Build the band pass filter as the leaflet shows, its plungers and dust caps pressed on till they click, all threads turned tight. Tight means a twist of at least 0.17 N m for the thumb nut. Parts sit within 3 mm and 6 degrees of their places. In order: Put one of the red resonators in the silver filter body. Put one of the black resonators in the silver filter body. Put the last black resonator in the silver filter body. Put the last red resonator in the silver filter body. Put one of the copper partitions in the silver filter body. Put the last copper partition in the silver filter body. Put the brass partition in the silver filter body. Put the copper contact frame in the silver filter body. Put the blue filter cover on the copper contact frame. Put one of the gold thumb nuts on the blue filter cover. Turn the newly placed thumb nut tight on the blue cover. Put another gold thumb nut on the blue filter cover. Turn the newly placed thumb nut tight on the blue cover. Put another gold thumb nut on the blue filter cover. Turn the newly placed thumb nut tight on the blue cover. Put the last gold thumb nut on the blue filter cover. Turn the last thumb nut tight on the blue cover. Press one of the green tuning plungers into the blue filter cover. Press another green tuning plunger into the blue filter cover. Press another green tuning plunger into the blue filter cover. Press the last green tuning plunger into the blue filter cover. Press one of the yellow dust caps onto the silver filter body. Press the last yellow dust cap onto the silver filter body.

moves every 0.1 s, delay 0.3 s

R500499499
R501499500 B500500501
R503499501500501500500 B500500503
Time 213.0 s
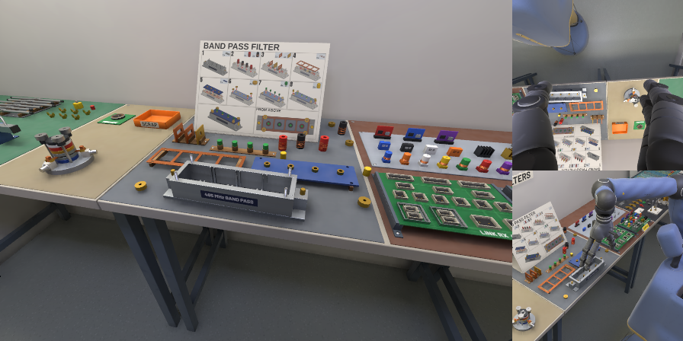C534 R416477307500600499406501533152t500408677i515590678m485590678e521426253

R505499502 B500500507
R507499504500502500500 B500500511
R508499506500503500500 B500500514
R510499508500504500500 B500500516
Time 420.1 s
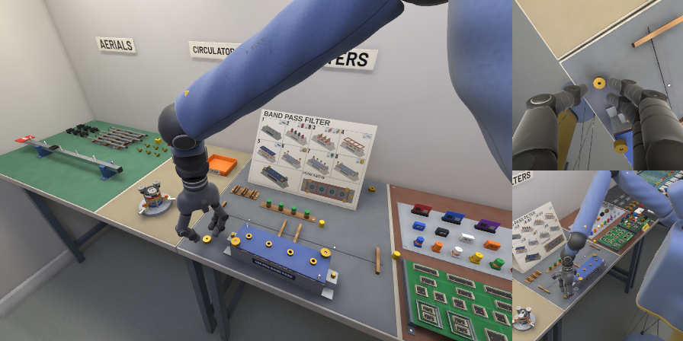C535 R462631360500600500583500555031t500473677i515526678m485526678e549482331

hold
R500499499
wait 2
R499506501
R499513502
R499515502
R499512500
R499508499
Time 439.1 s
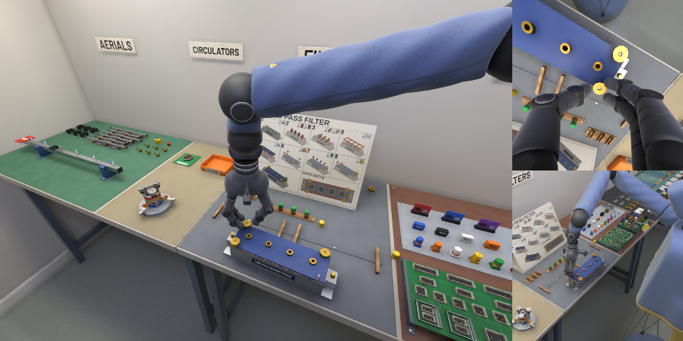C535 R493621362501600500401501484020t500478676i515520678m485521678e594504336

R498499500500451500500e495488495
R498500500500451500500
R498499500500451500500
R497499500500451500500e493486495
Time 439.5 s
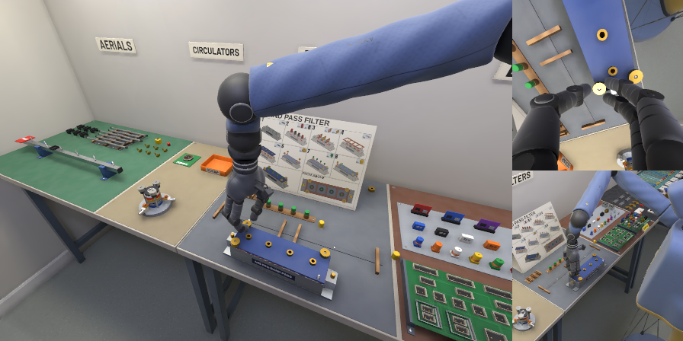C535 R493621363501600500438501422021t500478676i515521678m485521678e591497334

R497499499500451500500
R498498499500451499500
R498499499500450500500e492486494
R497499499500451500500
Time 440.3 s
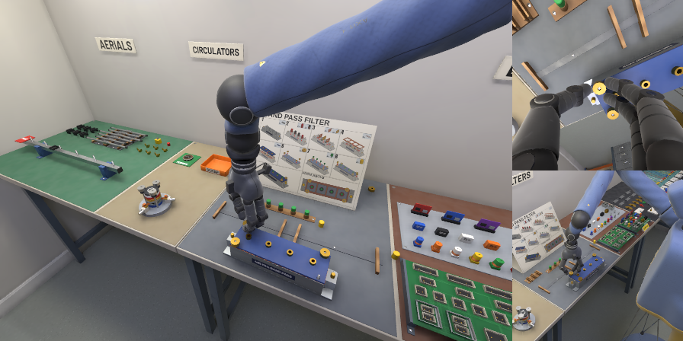C535 R492621363501600500572500430021t500478676i515521678m485521678e584484329

R499498498500451500500
R499499498500451500500
R500499499500449500500e487485491
R499500499500449499500
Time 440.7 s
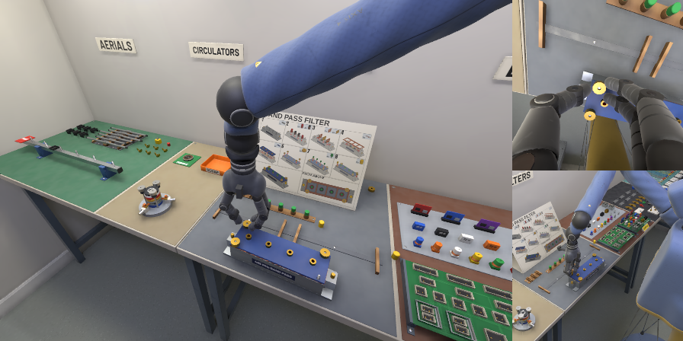C535 R492621362501600500600499496021t500478676i515521678m485521678e579477326

R499500498500449500500
R500502498499448500500
R500504499499449500500e485488493
R500504499500459500500t500505500i500496500m500495500e486490494
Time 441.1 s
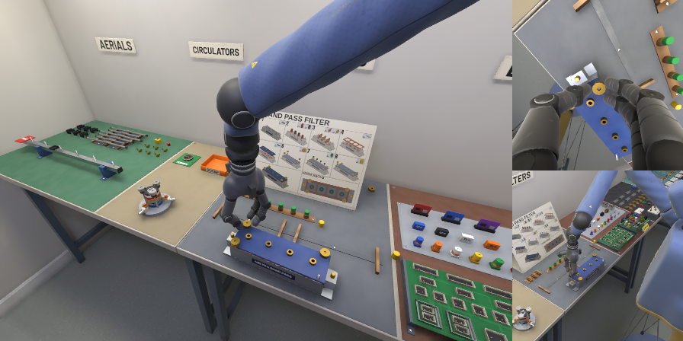C535 R492621362501600500575499566021t500478676i515521678m485521678e573470322

R499501499501479500500e494496497
R499499499500494500500t500505500
Rt500499500i500496500m500501500
Rt500503499i500498500m500497499
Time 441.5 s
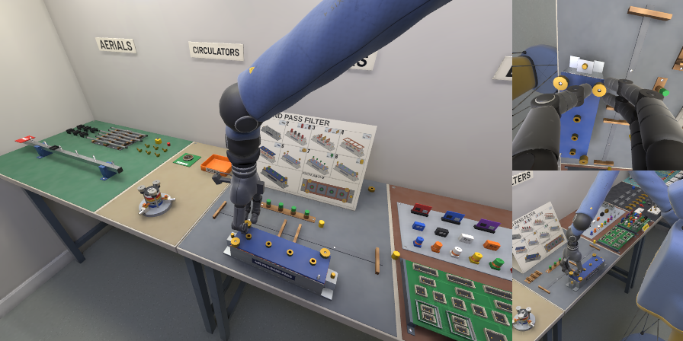C535 R493623362501600500527499596016t500480677i515519678m485519678e568466319

Rt500510496i500495498m500492497
Rt500513495i500493497m500491497
hold
Rm500491497
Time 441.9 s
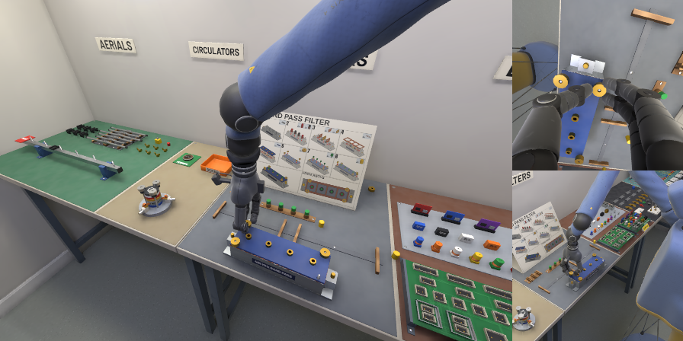C535 R492622362501600500527500596014t500481677i515517678m485518678e568466319

Ri500493498
hold
Rt500512496m500491497
Rt500512495i500493497
R499499500500510500500m500490497
R498499500501530500500t500513495i500492497
R498499500501545500500m500490496
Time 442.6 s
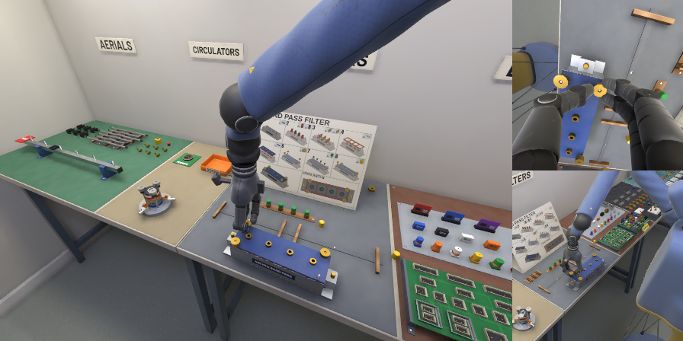C535 R492623361501600500527500596012t500482676i515516678m485517678e568466319

R498499500500551500500t500514494i500491497m500489496e514517511
R498499501500551500500t500515494m500488496
R498499501500552500500
R499499501500551500500e513517510
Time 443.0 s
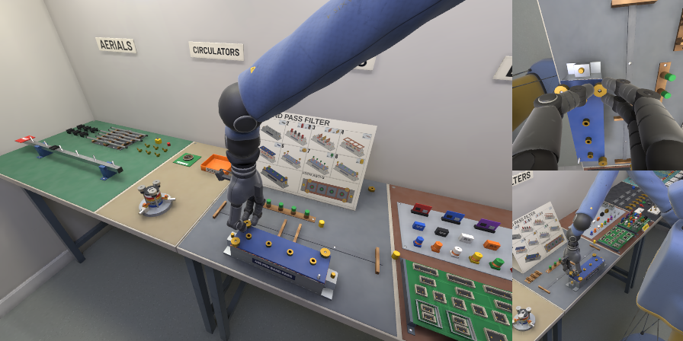C535 R492623362501600500568499573011t500483676i515516677m485517678e573471323

R499499501501552500500m500488495
R499499501501551500500
R499499501500551500500e512517509
R500499501500550500500
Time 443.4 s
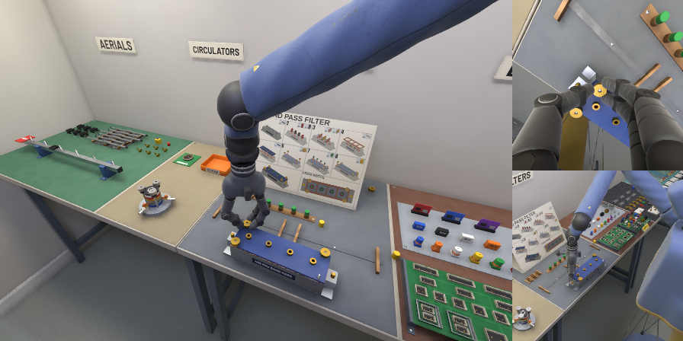C535 R492622362501600500600499506011t500483676i515516677m485517678e579478327

R500499500501549500500
R500499500501549500500
R500499500500549500500e509516507
R500499500500549500500
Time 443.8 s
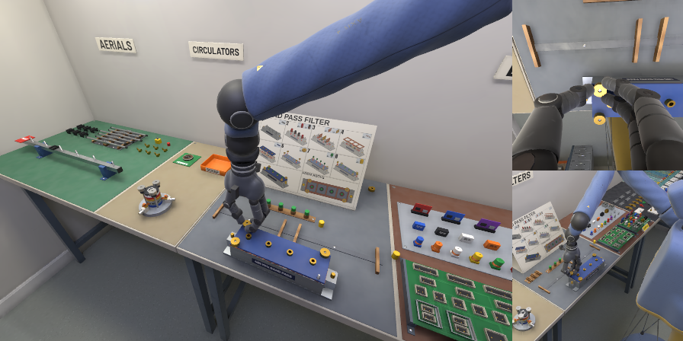C535 R492623363501600500577499436011t500483676i515516677m485517678e584486330

R500498500500550500500
R500499500500549500500e508516506
R500499499500550500500
R500499499501549500500
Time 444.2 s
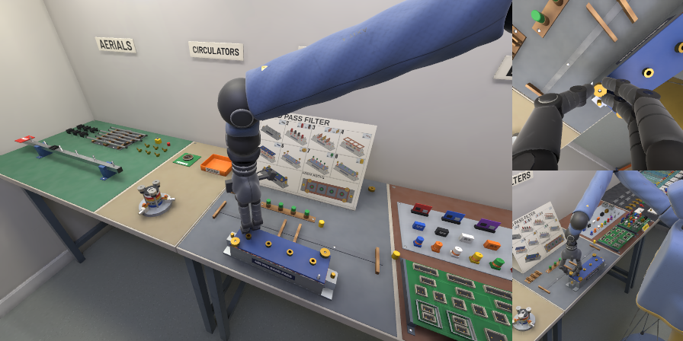C535 R492622363501600500514500401011t500483676i515516677m485517678e588493333

R500499499500549500500e507514505
R500499499500549500500
R499499499500549500500
R499499498500549500500e505515505
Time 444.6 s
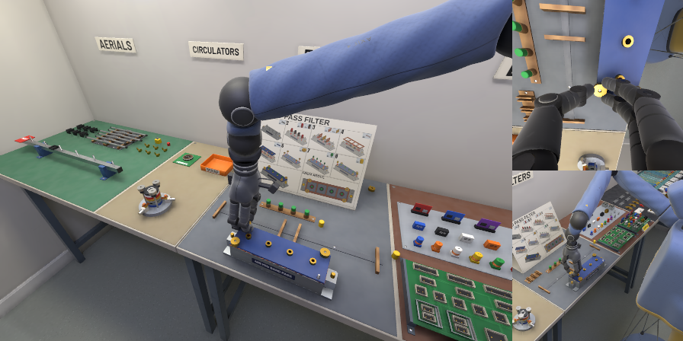C535 R493622363500600500437500423011t500483676i515516678m485517678e591499335

R499499498500550500500
R499498499501550499500
R499499499501549499500e504512504
R498499499500549500500
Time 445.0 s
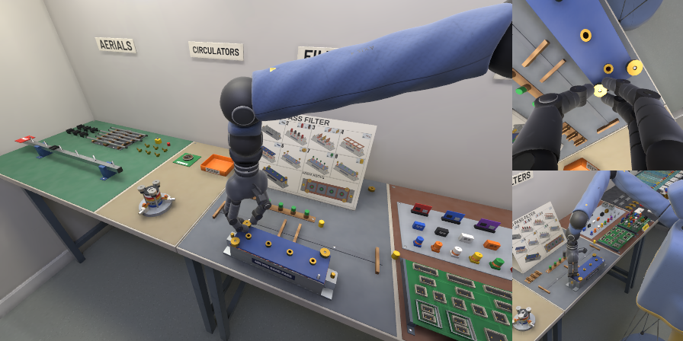C535 R493623362500600500403500476011t500483676i515516678m485517678e594505337

R498499499500548500500
R498499499500546500500e504511503
R498498499501544500500t500513494e499497499
R499498500501533500500t500506497i500495498m500494498e497486496
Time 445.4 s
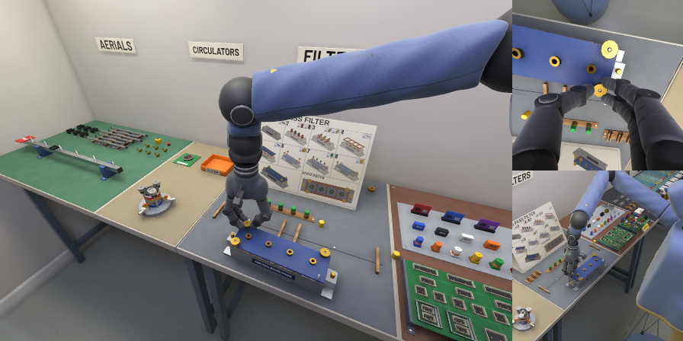C535 R493623362501600500412501547011t500483676i515516678m485517678e595511339

R499498500500515500500t500499500i500501500m500501500
R499499500500503500500t500499500i500502500m500502500
R500499500t500498500i500503500m500503500
Ri500503500m500503500
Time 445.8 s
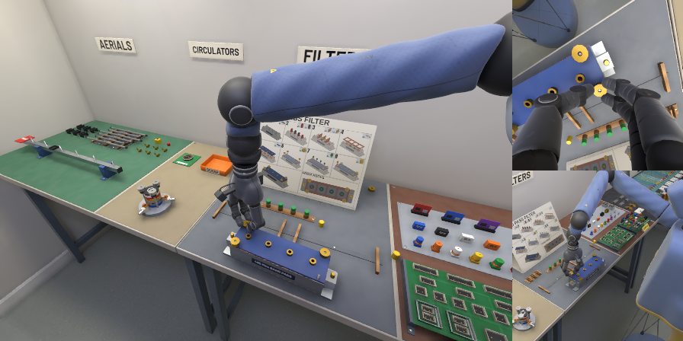C535 R493623362501600500449500586012t500482676i515516678m485517678e594509338

Rm500502500
Rm500500499
Ri500501500m500499500
hold
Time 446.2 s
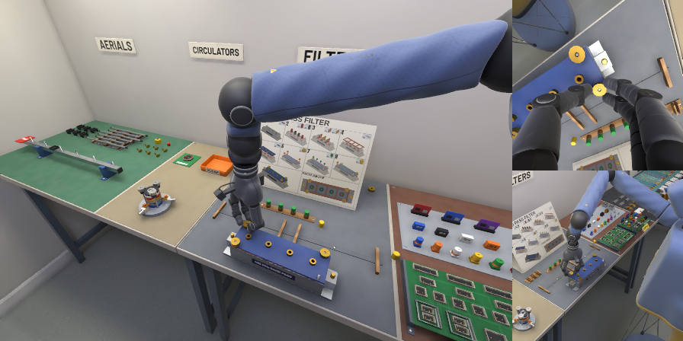C535 R493623362501600500449500586018t500480677i515521678m485520678e594508338

hold
R499496499500480500500e498493497
R500494500500460499500e497486495
R499494500500452499500t500499500i500499500e498483494
R499496500500451500500e497486495
R499497501500451500500t500498500m500501500e497488495
R499498501499451500500i500501500
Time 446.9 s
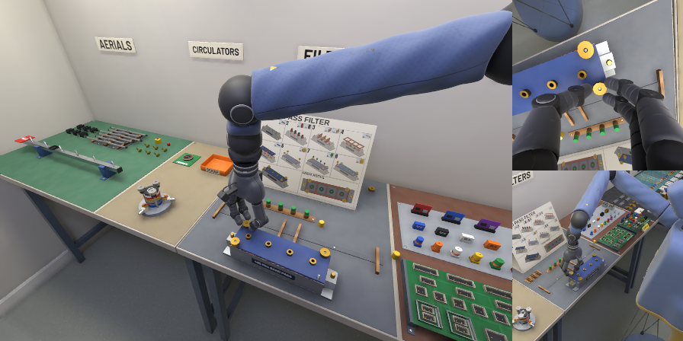C535 R493621362501600500421501561018t500480677i515521678m485520678e593503336

R499499500499450499500i500501500
R498499500500451499500e494487496
R497499500500451500500
R498498500500451500500e494485494
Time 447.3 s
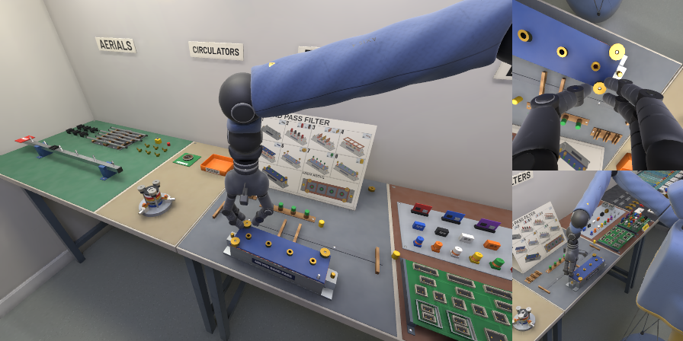C535 R494620362501600500401501484021t500478677i515521678m485521678e591497334

R499499500500450500500
R498499501500451500500e492485494
R498499500500451500500
R497498500500451500500
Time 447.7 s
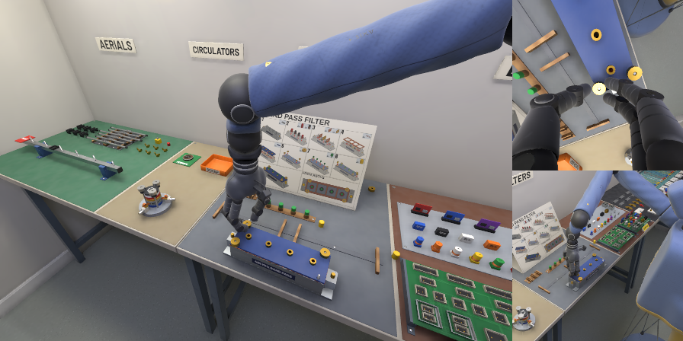C535 R493620362501600500431501428021t500477677i515521678m485521678e588491332

R497499499500451500500e490486494
R498499499500451499500
R498499499500450499500
R498499499500451500500
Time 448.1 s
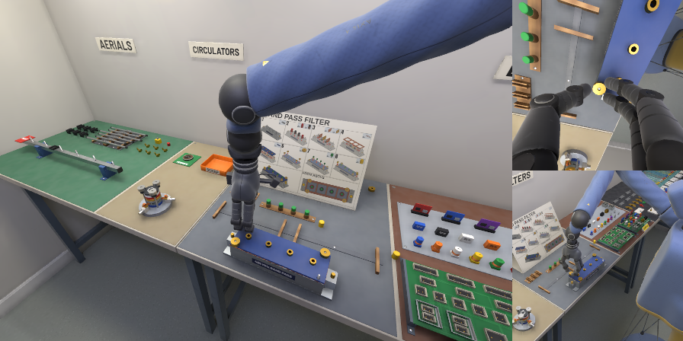C535 R493620363500600500497500400021t500477677i515521678m485521678e584484329

R498499499500450500500e490485492
R498499498500450500500
R498499498500449500500
R498499498500449500500e487485492
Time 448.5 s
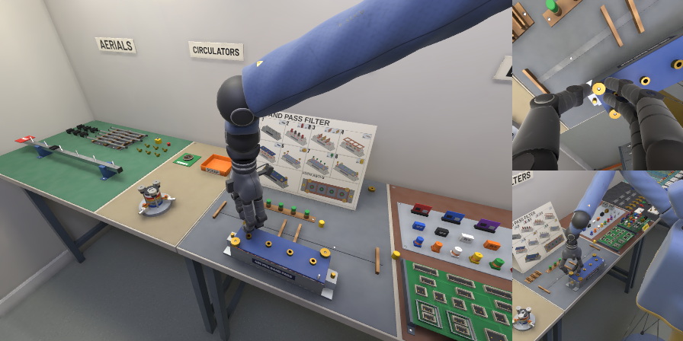C535 R492621363501600500565500424021t500477677i515521678m485521678e579477326

R499498499500448500500
R499498498500449499500
R499499498499449499500e485487491
R499501498499448500500
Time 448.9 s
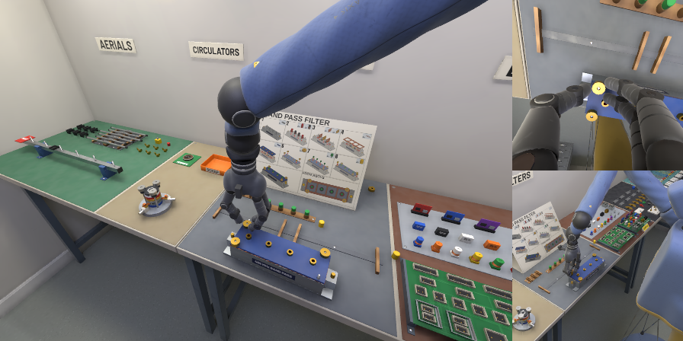C535 R492621362501600500599499489021t500477677i515521678m485521678e573470322

R499501498500448500500e485488491
R500503498500449500500
R500504498500449500500t500501500e482489492
R500503499500461500500t500505500i500496500m500495500
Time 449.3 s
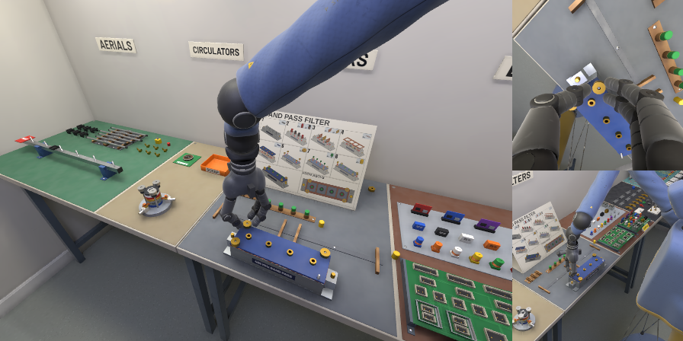C535 R492621362501600500573499568021t500477677i515521678m485521678e567464317

R500500499500482500500
R500499500t500505500i500496500m500499500
Rt500501500i500499500m500499500
Rt500507497i500496498m500495498
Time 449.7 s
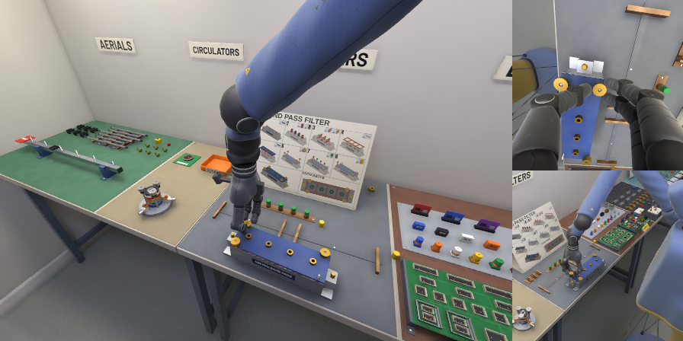C535 R493623361501600500528499596017t500480677i515520678m485519678e561460315

Rt500512495i500492497m500490497
Rt500511495i500493497m500491497
Rt500511496i500493498
hold
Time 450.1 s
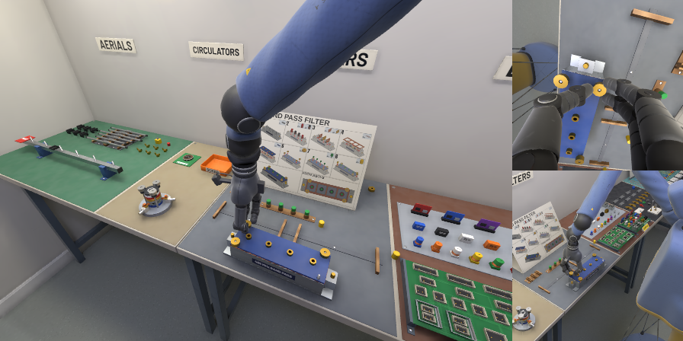C535 R493623362501600500527500596013t500482677i515518678m485518678e561461315

hold
R499499500500521500500
R498499500500542500500
R498499500500550500500t500512496i500493498m500491497
R498499500500551500500t500513494i500492497m500490496e514515511
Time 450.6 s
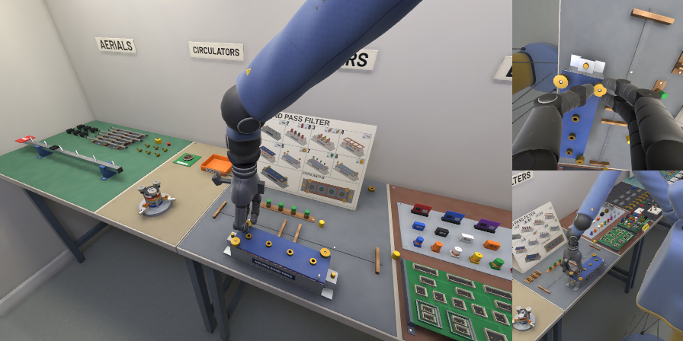C535 R493623362501600500530500595012t500482676i515517677m485517678e563462316

R498499500501551500500t500515494i500490497m500488496
R499499500501551500500
R499499501500550500500
R499499501500551500500i500490496e512517511
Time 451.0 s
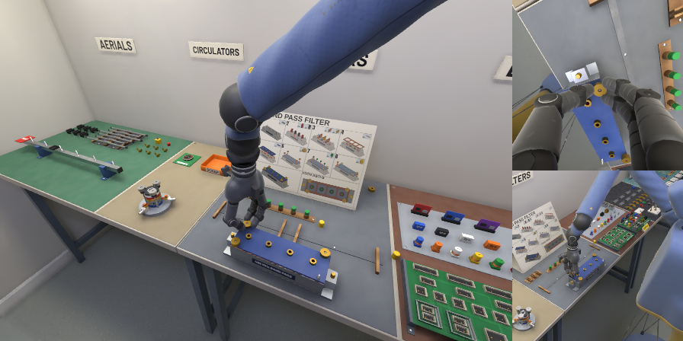C535 R492622362501600500587500550011t500483676i515517677m485517678e570468320

R499499501500551500500
R499499500500550500500
R500499500500550500500e511517510
R500499500500551500500
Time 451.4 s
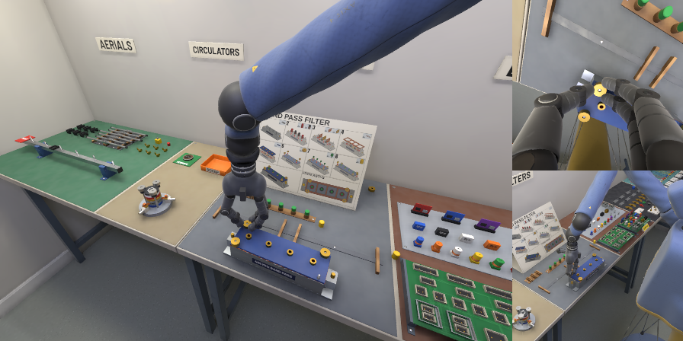C535 R492622362501600500597499477011t500483676i515516678m485517678e576475324

R500499500500551500500
R500499500500550500500e510517508
R500499500500550499500
R500499499501551499500
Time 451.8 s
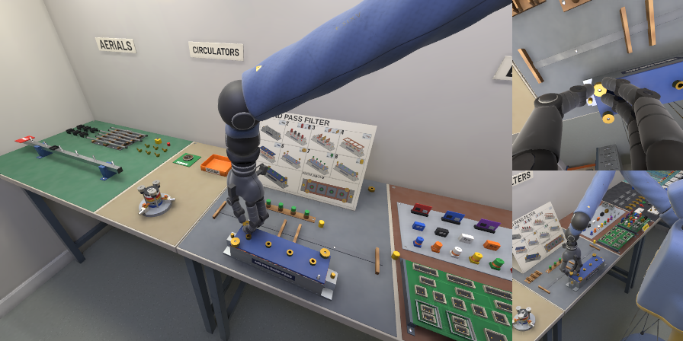C535 R492623363500600500547500412011t500483676i515516677m485517678e582483328

R500499499501551500500e510517507
R500499499500550500500
R500499499500549500500e509517507
R500499499500549500500
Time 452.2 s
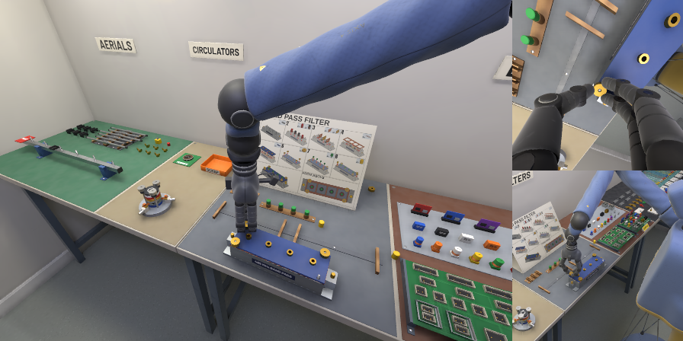C535 R493623363501600500483501401011t500483676i515516677m485517678e586489331

R500499499500548500500e508514505
R500499499500548500500
R499499498501547500500t500512495i500492497m500490496
R499499499501533500500t500505498i500497499m500496498
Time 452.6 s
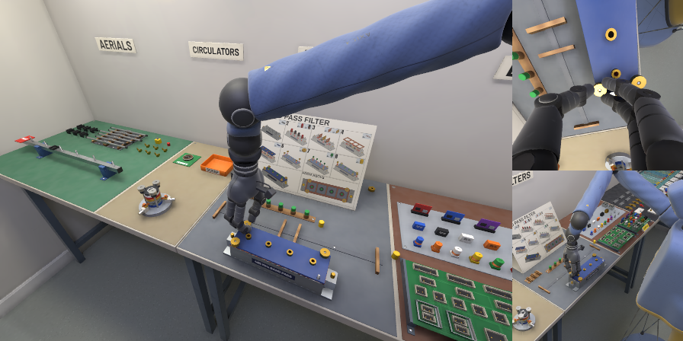C535 R493622363501600500422501438011t500483676i515516677m485517678e590495334

R499499499500514500500t500499500i500501500m500501500
Rt500498500i500502500m500501500
Rt500497500i500503500m500502500
Ri500503500
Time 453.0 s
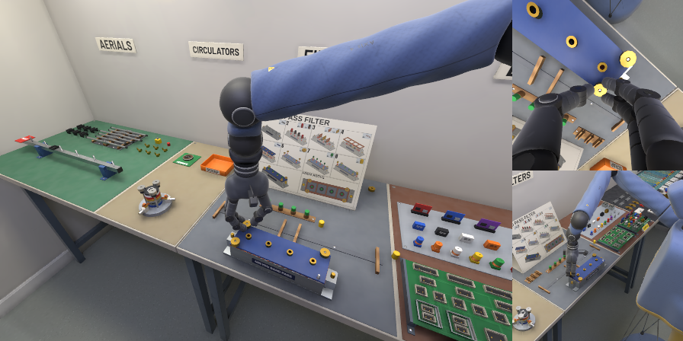C535 R493622362501600501401501488012t500483676i515517678m485518678e592500335

R499499500t500498500
hold
Ri500501500
hold
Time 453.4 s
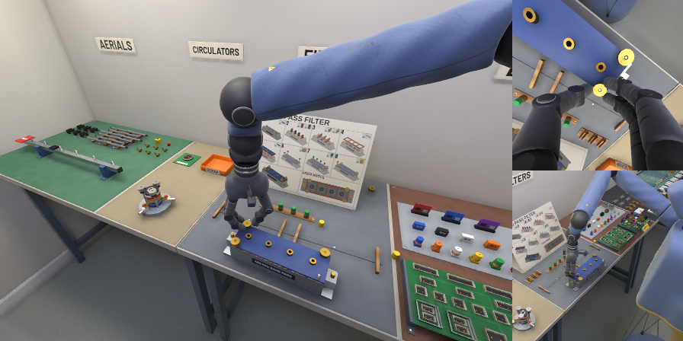C535 R494622362501600500401501489019t500479677i515521678m485521678e592500335

hold
R498496499500480499500e496490497
R498494499500459499500e493483494
R497494499500452500500i500499500e494483493
R497496499500451500500t500499500e494485494
R497497499500451500500e493486495
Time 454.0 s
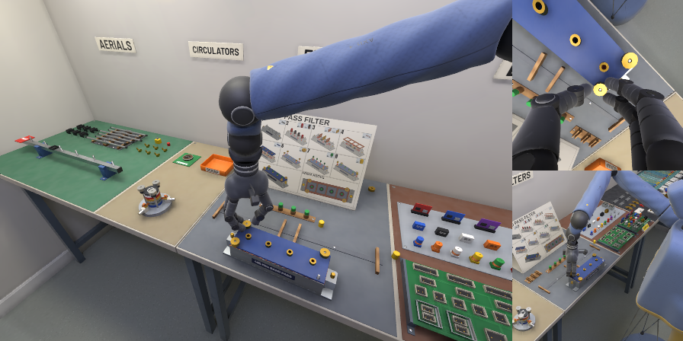C535 R493621362501600500408501460020t500479677i515521678m485521678e590496334

R498499500500451499500
R498501500499452499500
R497502500499451500500e492488495
R498503499500450500500
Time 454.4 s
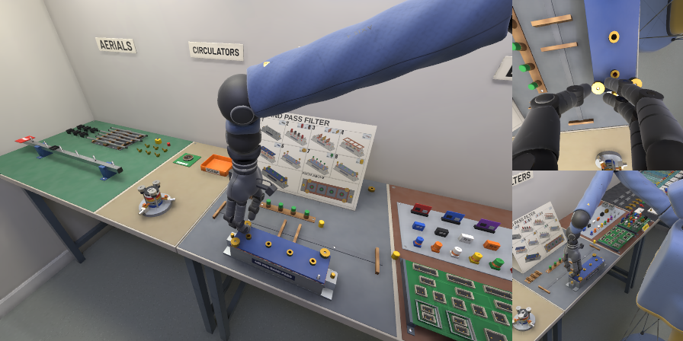C535 R493621362501600501458501409020t500478677i515521678m485521678e587489331

R498503499500455500500
R498502499500472500500
hold
hold
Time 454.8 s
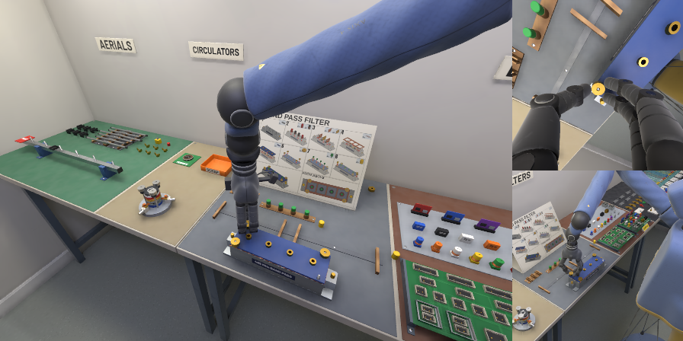C535 R492622362501600500527500404020t500478677i515521678m485521678e583484329

R499499500500500500500
hold
R499499499
hold
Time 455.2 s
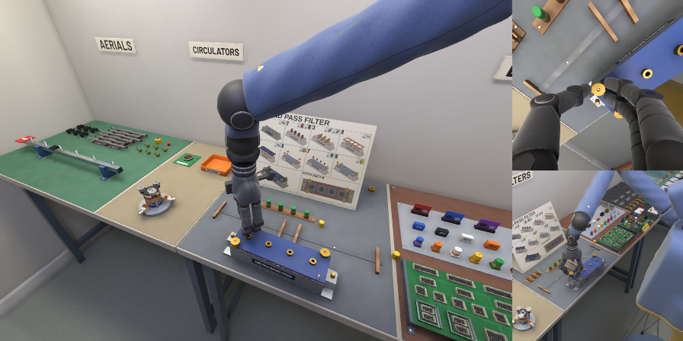C535 R492623362501600500536500407020t500478677i515521678m485521678e582484329

R498500500498500499500
R497500501496500498500t500504500i500497500m500495500
R497500501t500505500i500496500m500494500
Rt500505500i500496500m500494500
Rt500501500i500501500m500494500
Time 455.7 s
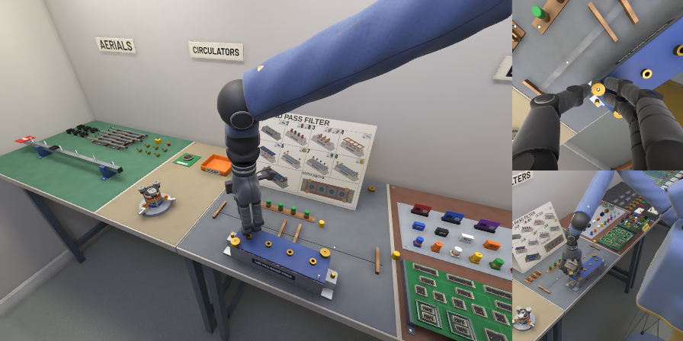C535 R492623363502600498536498407020t500478677i515520678m485521678e581484330

Rt500505498i500496499m500496498
Rt500515494i500488496m500489495
Rt500520491i500484494m500486493
hold
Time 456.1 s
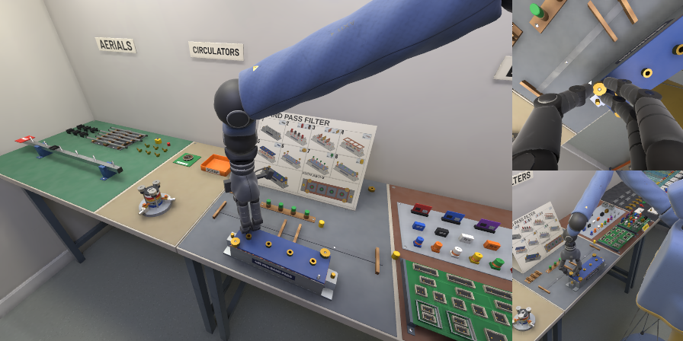C535 R492623363503600496536496407014t500481677i515519678m485515679e580484330

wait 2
R500499500500521500500m500487495e507508503
R500499500500542500500
R501499500500536500500
R500499500500516500500t500521491i500485494m500485494
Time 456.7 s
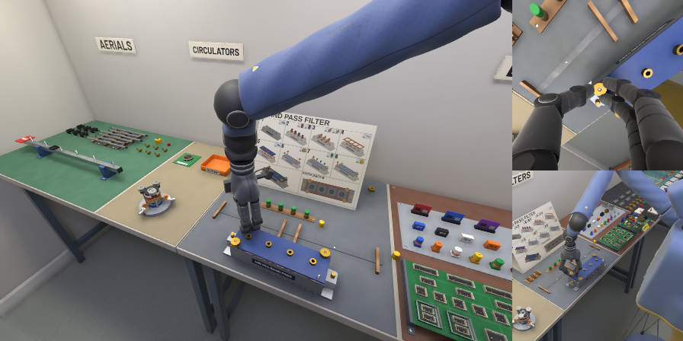C535 R492623363502600496516496401010t500483676i515517678m485514678e581485330

Rt500523489i500483493m500482492
Rt500525487i500481492m500480491
R499499499500501500500t500526487
R499499499500515500500m500480491e505505502
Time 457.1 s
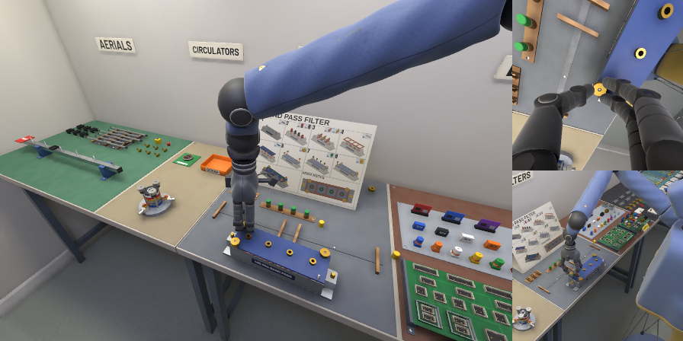C535 R492623363501600496493496400010t500483676i515517678m485514678e585489332

R500499499501535500500
R501499499501539500500
R500499499500523500500
R499499499500508500500
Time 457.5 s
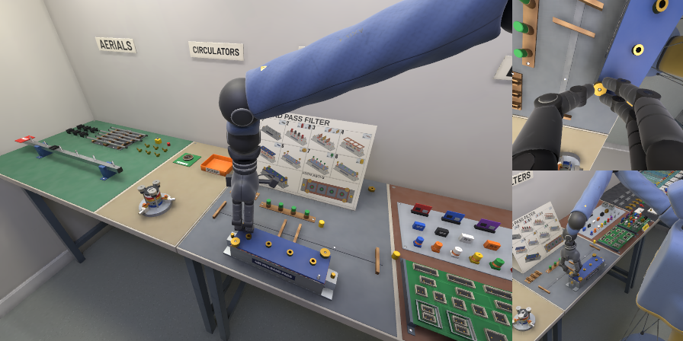C535 R493623363500600496470496405010t500483676i515517677m485514678e587491332

hold
hold
R499499499500521500500e504506502
R500499499500541500500
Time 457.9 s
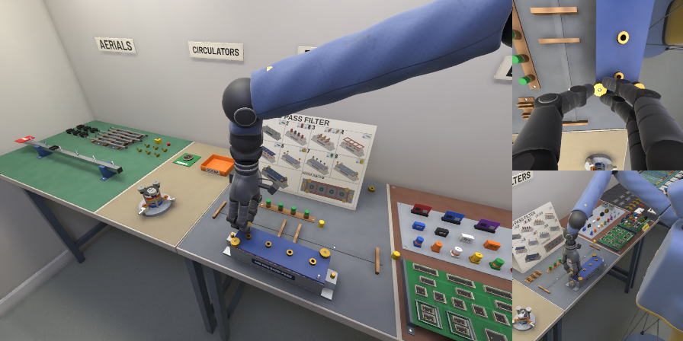C535 R493623363499600497452496412010t500483676i515517677m485515678e589494333

R500499499500537500500
R499499499500518500500
R497499500500506500500
hold
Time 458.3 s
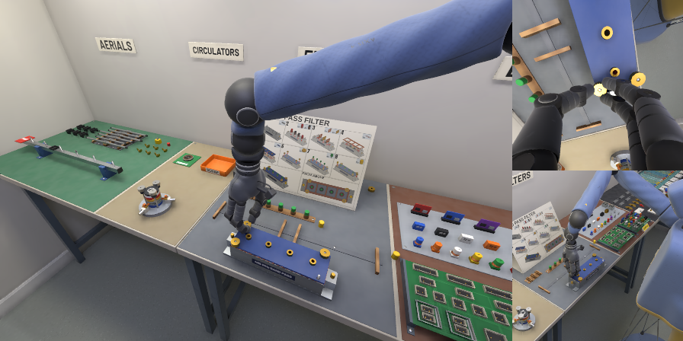C535 R493623363498600497422496437010t500483676i515516677m485516678e592498334

hold
R497499500500512500500
R497499500500530500500e504509502
R497499501500531500500
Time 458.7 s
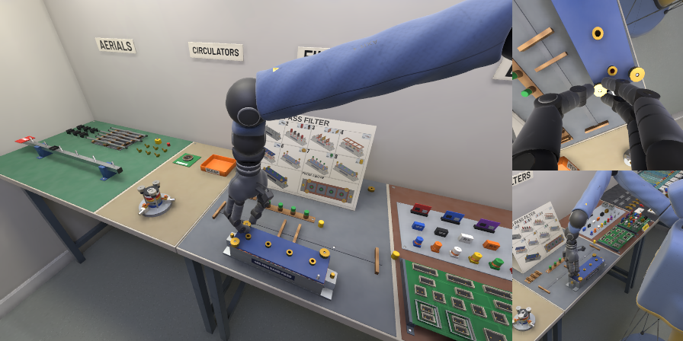C535 R493623363497600497419496441010t500483676i515516677m485517678e593498334

R496499502501516500500
hold
hold
R496499503500501500500t500518492i500490496m500483494
